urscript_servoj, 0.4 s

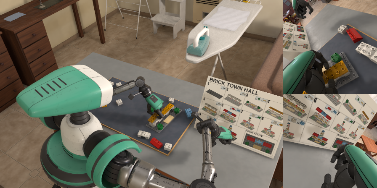R joints 72 65 -70 108 48 -68 59, 558 -290 102, 0 0 -100, 98 -22 0, 19, tips 17 23 106, 17 70 108, 6 43 74, -10 40 66, -21 39 60. L joints 45 32 -36 95 73 -81 -44, 500 93 53, -1 1 -100, -17 99 1, 16, tips 17 -25 107, 18 -67 108, 6 -45 63, -10 -42 56, -22 -41 51. Torso joints 241. Base. Camera -217 -744 1148, 46 61 -64, 75 -65 -8
servoj([1.2520, 1.1373, -1.2248, 1.8819, 0.8297, -1.1947, 1.0384]) # right
rq_move(206) # right
set_thumb([0.017, 0.023, 0.106]) # right
set_index([0.017, 0.070, 0.108]) # right
set_middle([0.006, 0.043, 0.074]) # right
set_ring([-0.010, 0.040, 0.066]) # right
set_little([-0.021, 0.039, 0.060]) # right
servoj([0.7848, 0.5555, -0.6274, 1.6499, 1.2715, -1.4196, -0.7648]) # left
rq_move(212) # left
set_thumb([0.017, -0.025, 0.107]) # left
set_index([0.018, -0.067, 0.108]) # left
set_middle([0.006, -0.045, 0.063]) # left
set_ring([-0.010, -0.042, 0.056]) # left
set_little([-0.022, -0.041, 0.051]) # left
set_torso([0.241])
set_base([0.000, 0.000, 0.0000])

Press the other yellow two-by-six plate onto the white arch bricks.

servoj([1.2517, 1.1376, -1.2247, 1.8814, 0.8305, -1.1936, 1.0380]) # right
rq_move(205) # right
set_thumb([0.018, 0.023, 0.107]) # right
set_index([0.017, 0.071, 0.108]) # right
set_middle([0.006, 0.043, 0.075]) # right
set_ring([-0.010, 0.040, 0.067]) # right
servoj([0.7838, 0.5452, -0.6356, 1.6420, 1.2769, -1.4190, -0.7883]) # left
rq_move(253) # left
set_thumb([0.017, -0.031, 0.104]) # left
set_index([0.018, -0.061, 0.105]) # left
set_middle([0.006, -0.044, 0.063]) # left
set_ring([-0.011, -0.042, 0.056]) # left
set_little([-0.021, -0.040, 0.051]) # left
